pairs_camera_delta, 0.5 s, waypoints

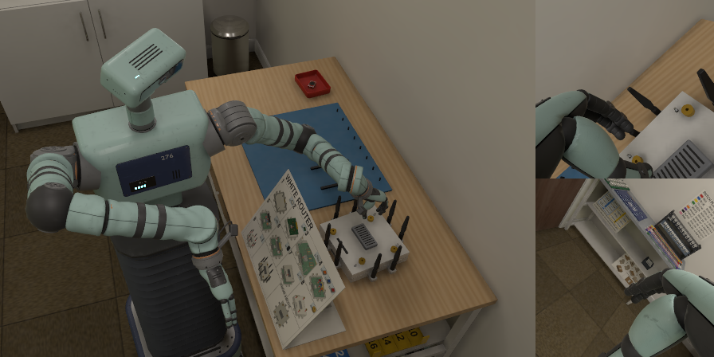R -97 279 1166, -2 67 74, 40 69 -61, 81, tips 13 -10 103, 18 89 104, 3 90 105. L 315 105 1566, -2 69 72, -92 27 -28, 38, tips 12 -13 104, 18 -63 106, 3 -64 105. Base. Camera 1405, 2 -67 -74

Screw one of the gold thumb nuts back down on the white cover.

R: position x=+0 y=+0 z=+0 rotation rx=+0.1 ry=+0.0 rz=+0.0 | L: position x=+59 y=+2 z=-50 rotation rx=+5.4 ry=+10.1 rz=+13.6 grip=-4 thumb thumb_x=+0 thumb_y=-3 thumb_z=+0 index index_x=+0 index_y=+1 index_z=-1 middle middle_x=+0 middle_y=+2 middle_z=+0 | base forward=+0 left=+0 turn_left=+0.0
